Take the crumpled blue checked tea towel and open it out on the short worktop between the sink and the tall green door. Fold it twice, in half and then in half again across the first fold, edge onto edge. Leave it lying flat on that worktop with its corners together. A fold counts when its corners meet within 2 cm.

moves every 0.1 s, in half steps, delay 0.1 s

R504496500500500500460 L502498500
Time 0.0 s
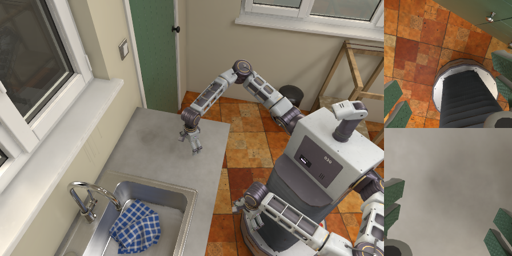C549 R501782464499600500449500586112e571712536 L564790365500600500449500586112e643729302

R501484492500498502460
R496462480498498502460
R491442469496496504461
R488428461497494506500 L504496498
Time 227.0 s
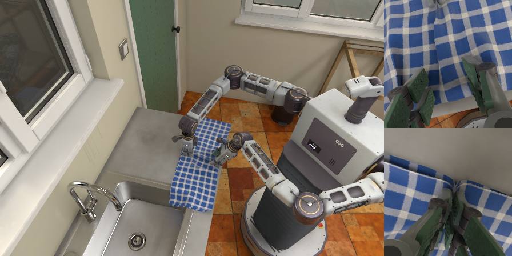C549 R498791459499600500523500597004e563721536 L535790445453587512523500597052e613737352

L500484500
L500476496
L501476492
R504504500 L501486488
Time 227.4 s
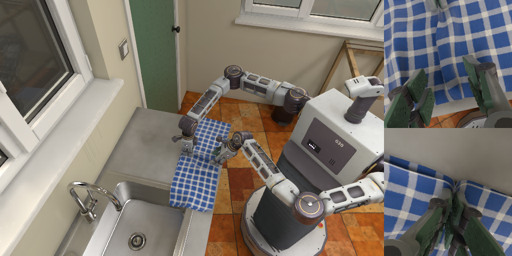C549 R498791459499600500523500597004e563721536 L535787445453587512523500597052e613736352

L499494488
hold
L502498496
hold
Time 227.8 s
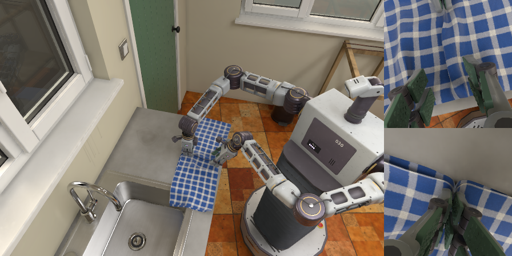C549 R498791459499600500523500597004e563721536 L535786443453587512524500597052e613736350

hold
L502496502508500499495
L502494504514500497500
L502494504520500494500
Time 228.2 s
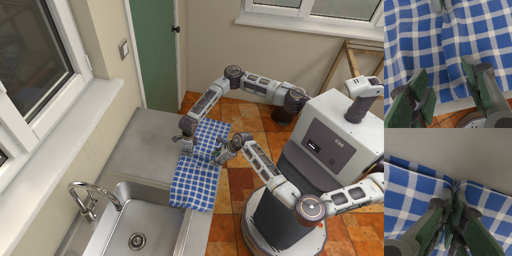C549 R498791459499600500523500597004e563721536 L535786443453587515523496597047e614736350

L502494504524502494500
L504500504522502494500
L505504506518500496500
L503508506
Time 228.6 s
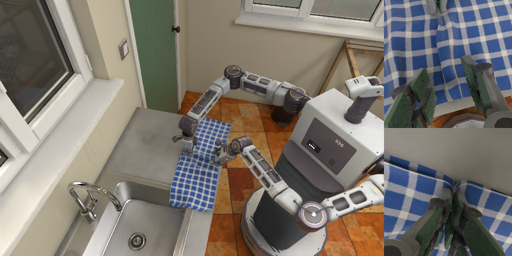C549 R498791459499600500523500597004e563721536 L535786444458586528524480595047e616741346

L502506504
hold
hold
hold
L502498498
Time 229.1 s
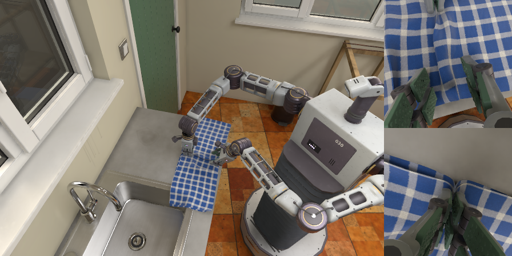C549 R498791459499600500523500597004e563721536 L535787445458585530523478595047e617743345

L502500498
L502502500
L504502500
L502502500
L499502492
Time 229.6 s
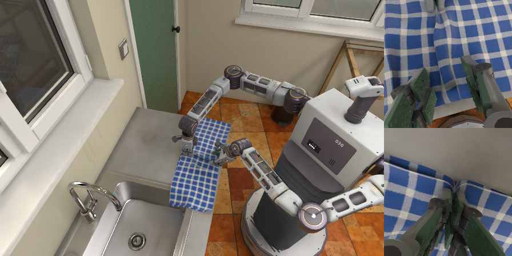C549 R498791459499600500523500597004e563721536 L535788445458585530523478595047e617743345

L497502484
L492502477
L489500473
L491500473
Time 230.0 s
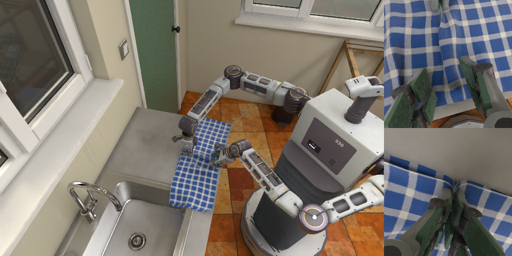C549 R498791459499600500523500597004e563721536 L534788442458585530523478595046e617743344

L492500477
L497500486
hold
hold
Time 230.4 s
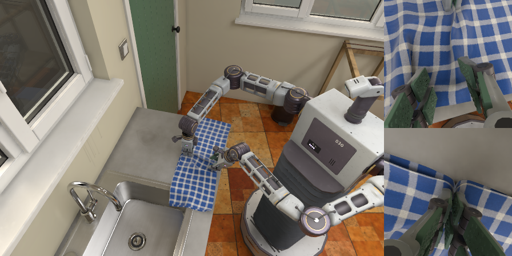C549 R498791459499600500523500597004e563721536 L532788438458585530523478595046e618744342

L502500500498500500505
L505504506488504503500
L505506510478506506500
L507504509473506509500
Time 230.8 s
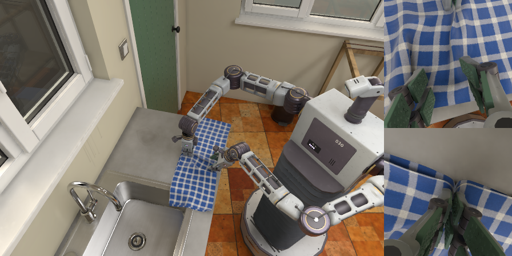C549 R498791459499600500523500597004e563721536 L532789438457586528525481595051e618743343

L507504507473506509500
L505502506482504506500
L502498500
hold
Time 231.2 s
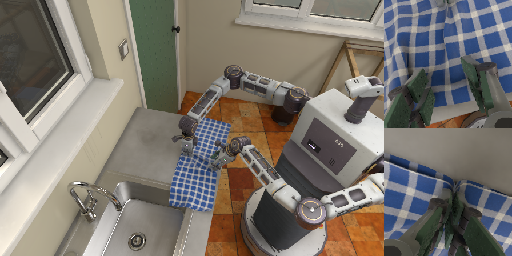C549 R498791459499600500523500597004e563721536 L533790440454587514529500596052e615738348

hold
hold
L502500500500500500490
L502502500500500500490
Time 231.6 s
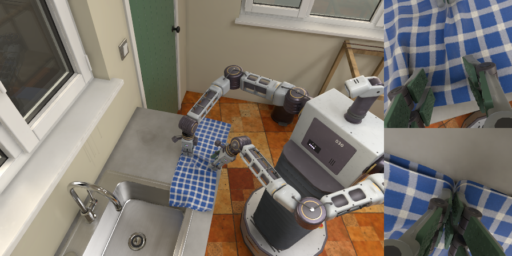C549 R498791459499600500523500597004e563721536 L533790440454587514529500596052e615738348

L502502500500500500490
L502504498500500500490
L502504498500500500490
L502504498500500500490
